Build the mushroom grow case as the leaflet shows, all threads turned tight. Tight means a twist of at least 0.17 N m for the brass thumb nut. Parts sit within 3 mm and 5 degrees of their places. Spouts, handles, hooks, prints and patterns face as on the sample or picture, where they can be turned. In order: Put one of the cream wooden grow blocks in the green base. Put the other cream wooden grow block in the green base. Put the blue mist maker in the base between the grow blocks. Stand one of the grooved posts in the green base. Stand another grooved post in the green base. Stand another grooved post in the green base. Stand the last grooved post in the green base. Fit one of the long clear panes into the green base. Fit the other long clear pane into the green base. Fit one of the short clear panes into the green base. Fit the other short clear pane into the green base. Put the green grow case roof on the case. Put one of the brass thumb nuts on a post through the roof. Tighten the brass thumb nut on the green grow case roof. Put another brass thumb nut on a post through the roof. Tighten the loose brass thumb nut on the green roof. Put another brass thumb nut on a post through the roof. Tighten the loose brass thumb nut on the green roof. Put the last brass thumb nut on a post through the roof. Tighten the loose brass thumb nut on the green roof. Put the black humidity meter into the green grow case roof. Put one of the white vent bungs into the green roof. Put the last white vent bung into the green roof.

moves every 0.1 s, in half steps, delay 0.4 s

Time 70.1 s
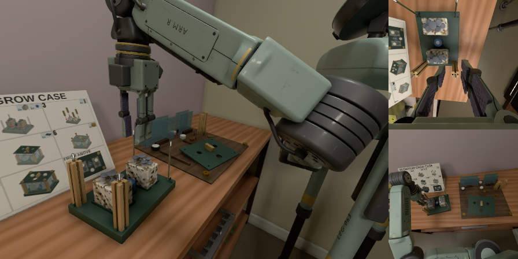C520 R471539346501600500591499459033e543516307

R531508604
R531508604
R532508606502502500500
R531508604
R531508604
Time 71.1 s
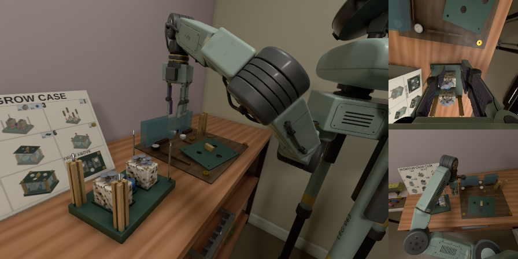C520 R487540403501600499591499458033e528508326

R529508604
R531508604e468502589
R533508601e467516591
R531510604502502500500
R531510604
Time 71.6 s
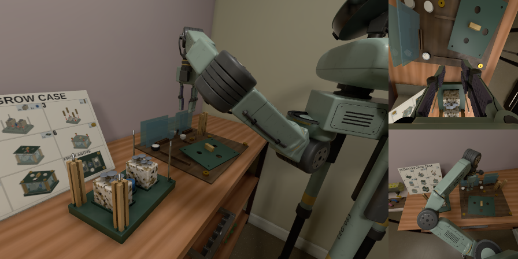C520 R496543434501600499590499457033e513509350

R531506604
R531508604
R529510604
R531512604
R531518602
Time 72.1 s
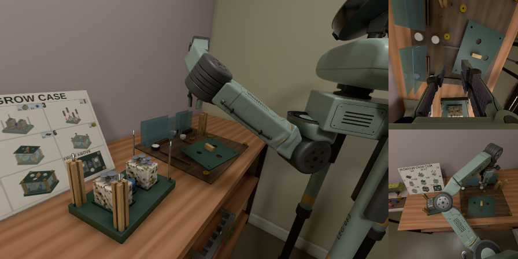C520 R505545462501600499590499456033e508510376

R528526600
R523538587
R520548571
R511544543
R504536518
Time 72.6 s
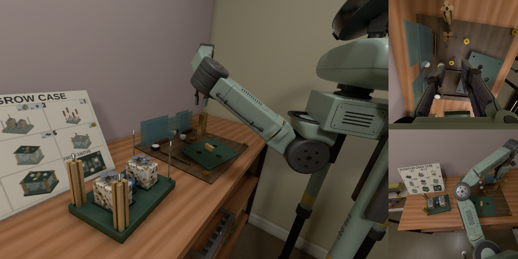C520 R512549488501600499590499456033e511511399

R499520504
hold
hold
hold
R500518498502502502500
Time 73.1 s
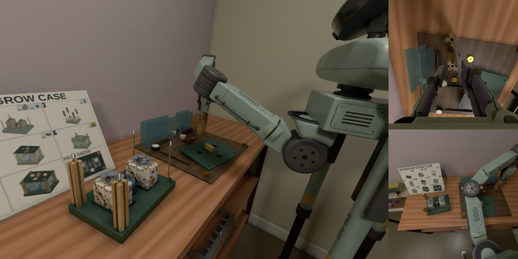C520 R516560501501600499590499456033e513517413

R498538498
R498556498
R500568500
R500568500
R500562500
R500548500
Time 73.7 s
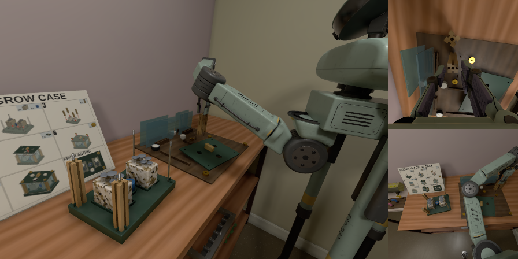C520 R516564501500600500589500455033e512518412

R500532500
R500516500
hold
hold
R500498500500500500478
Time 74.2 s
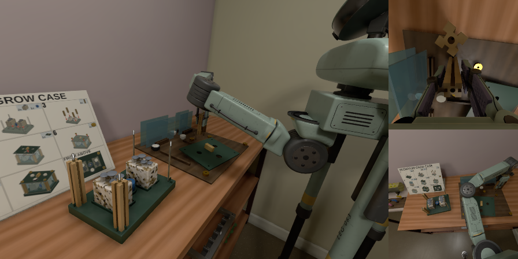C520 R516581501500600500589500455033e508525411

hold
hold
hold
hold
hold
hold
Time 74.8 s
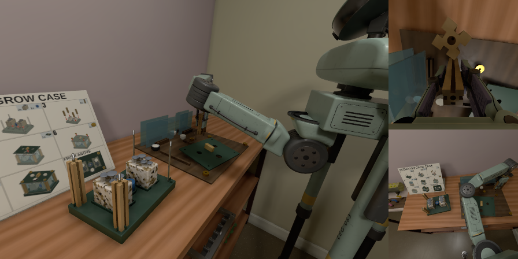C520 R515582501500600500589500455027e508526411

hold
R500482500
R500460498
R496440491
R487432480
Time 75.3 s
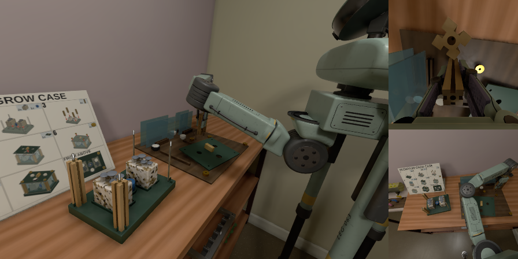C520 R515582501500600500589500455022e508526411

R474430457500496500500
R463438433500488500500
R455448418500478500500
R452456412498470500500e481496422
R450466411498462498500e483502422
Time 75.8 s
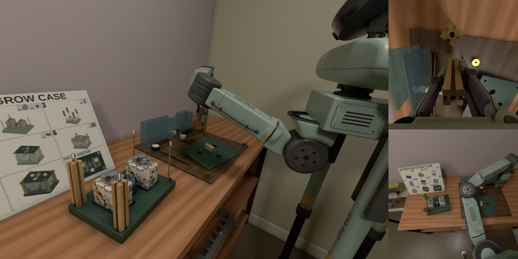C520 R514569498500600501589500455022e509519406

R447472409498456498500e492492418
R448472405498454498500
R451472408500454500500
R449474409500454500500
R447474409498454498500
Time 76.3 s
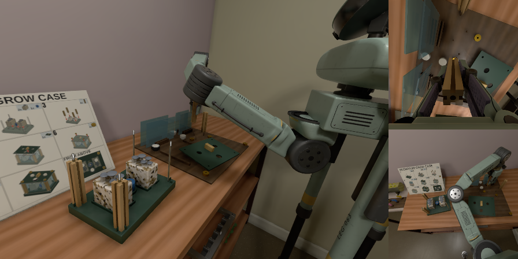C520 R501557475499600501598501480022e505515384

R449474409498454498500
R449472407498452500500
R450474411500454500500
R450474411500456500500e508510445
R447474407498454500500e507516449
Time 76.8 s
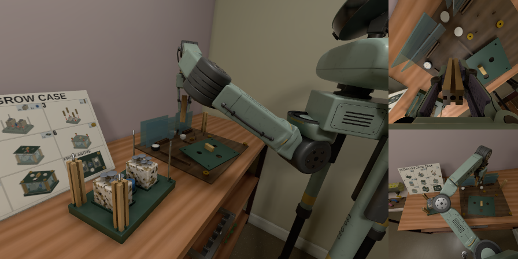C520 R489550452500600501598500519022e508512366

R447476407498454500500
R448476411498454500500
R447474409500454500500
R447476407500456500500
R447478409500462500500
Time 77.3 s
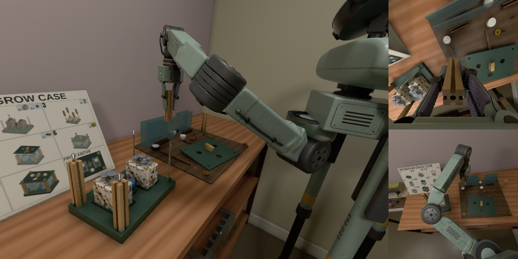C520 R475543427500600501581500559022e512511349

R451484417498472500500
R455490426498480500500
R468502448498488500500
R481512471
R491510488
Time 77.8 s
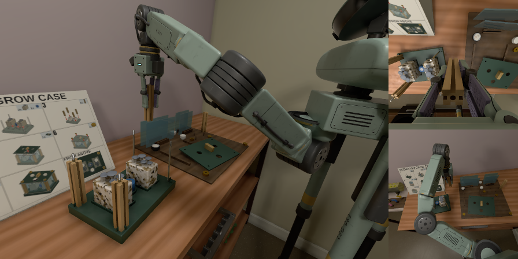C520 R461536402500600501551499586022e518509340

hold
hold
hold
R500502502
R502508502
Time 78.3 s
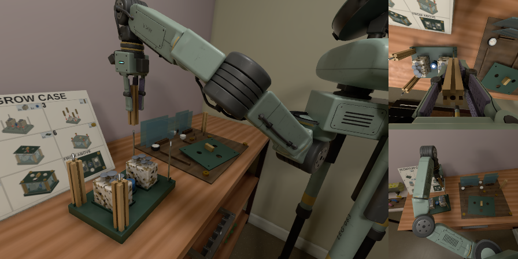C520 R454537390500600500542500591022e518510337

R502510502
R500510502
R500510502500498502500
R500510500
R502510500
R500512500
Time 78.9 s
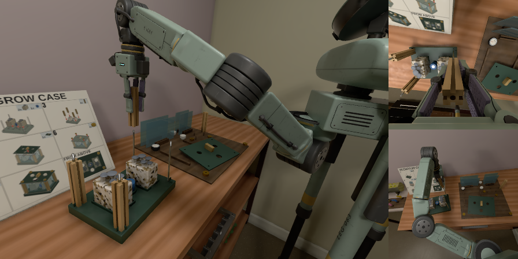C520 R454538390500600500542500591022e519511336

R500512500
R500510500
R500510500
R500510500
R500508500
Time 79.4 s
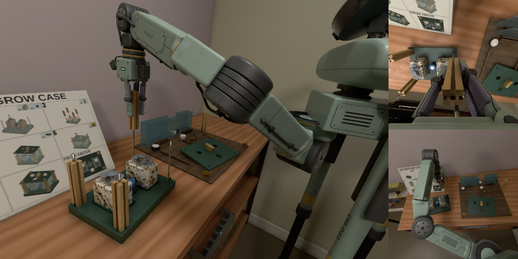C520 R454541390499600500541500591022e519512335

hold
hold
hold
R500518500
R500536500
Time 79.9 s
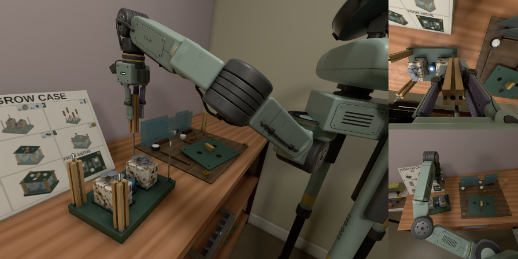C520 R454544390499600500541500591022e519513334

R500550500
R498572500
R496586501
R502562500
R502554500
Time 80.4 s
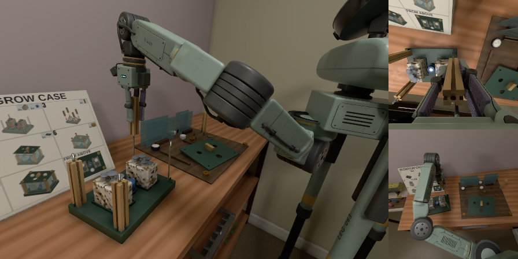C520 R455546390498600500541501591022e519514333

R500558500
R500558502
R500552502
R500540502
R500528502
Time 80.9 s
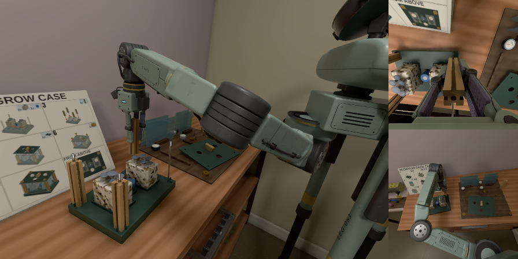C520 R454567390499600500541500591022e518523327

R500518502
R500516502
hold
hold
hold
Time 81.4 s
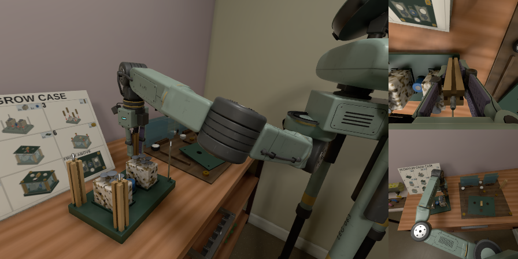C520 R454577390500600500541500591022e517528325

R500500502498500500511
hold
hold
hold
hold
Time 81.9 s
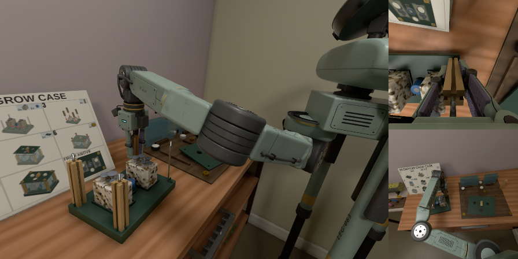C520 R454578390499600500541500591022e517528325

hold
R500482500
R500458500
R500432500
R500412500
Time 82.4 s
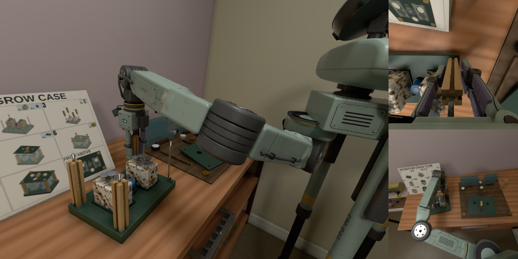C520 R454578390499600500541501591033e517528326

R500400500
R503396503
R510410516
R520424535
R531448559500502500500
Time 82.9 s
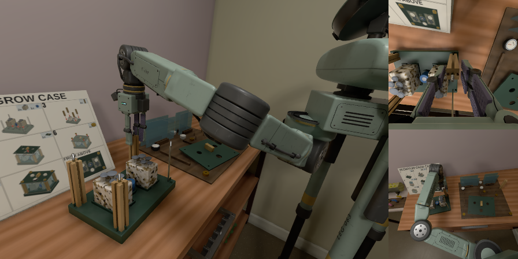C520 R454562390499600500541501591033e518522328

R544466578500504500500
R551480591500508500500
R554492595500510500500
R554502597500512500500
R554506595500514500500
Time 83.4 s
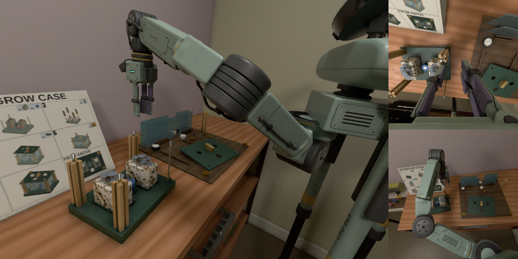C520 R460541400499600500542500591033e518511336

R554508595502516498500e478502550
R553510593502518498500e465524557
R554510595502522500500e467524563
R551510593500522500500e480510566
R554508597500524500500
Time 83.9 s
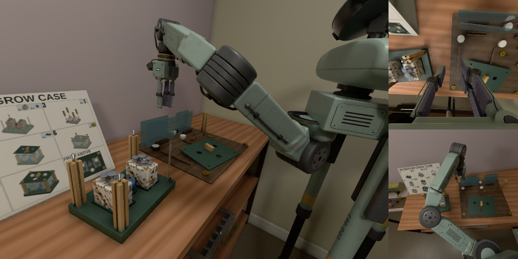C520 R475540428499600500553501585033e514507351

R554508597502526500500
R551508593502524500500
R551508591500524500500
R554510595500524500500
R552510595502522500500
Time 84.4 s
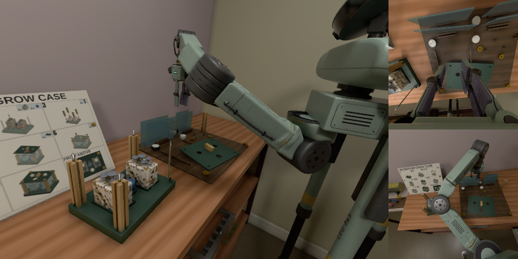C520 R488543451499600500568501573033e508510366

R552510595502520500500
R552510595502518500500
R551510593502514500500
R552512595502512500500
R551518593500510502500
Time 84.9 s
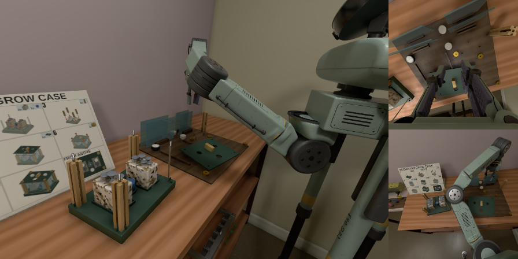C520 R502545477500600500582500557033e508511389

R551526591500508502500
R544538580
R535548566502502500500
R519546539
R506536517
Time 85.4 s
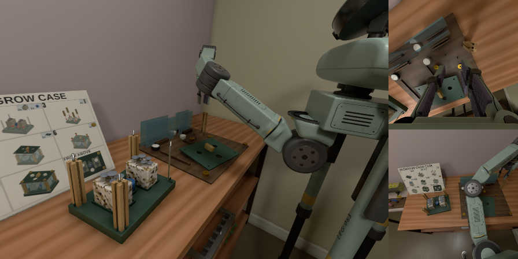C520 R516549502500600499589501546033e515513414

R501518504
hold
hold
R500518498
R497540497
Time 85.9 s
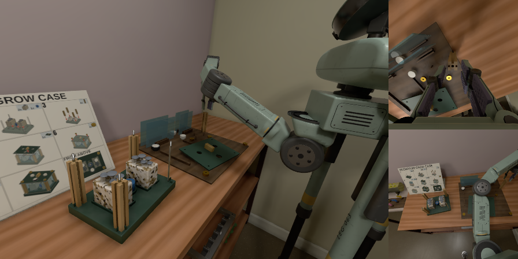C520 R522560515500600500589500545033e520519427

R498558498
R500566500
R500568500
R500562500
R500550500
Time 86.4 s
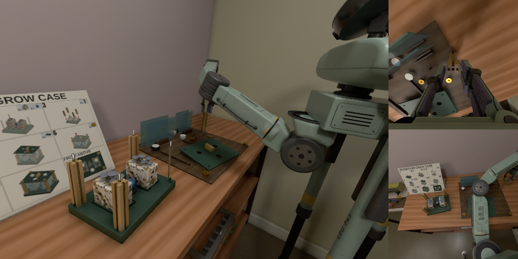C520 R522566514500600500589500545033e519521426

R500534500
R500518500
hold
hold
R500498500500498500478
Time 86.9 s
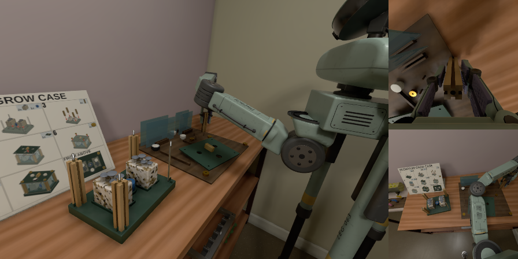C520 R522581514500600500589500545033e515528425

hold
R500500500500500500500
hold
hold
hold
hold
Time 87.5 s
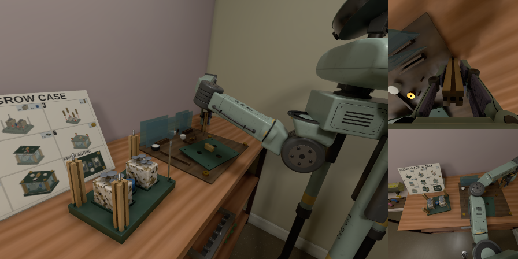C520 R522583514500600500589500545022e514529425

hold
R500480500
R500456498
R499430494
R497414488
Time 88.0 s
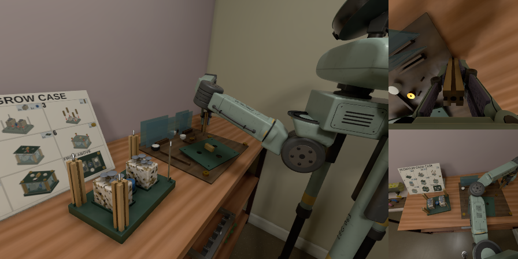C520 R522583514500600500589500545022e514529425

R488412464
R480420437500498500500
R473440416500496500500
R471452404500494498500
R469464398498492498500
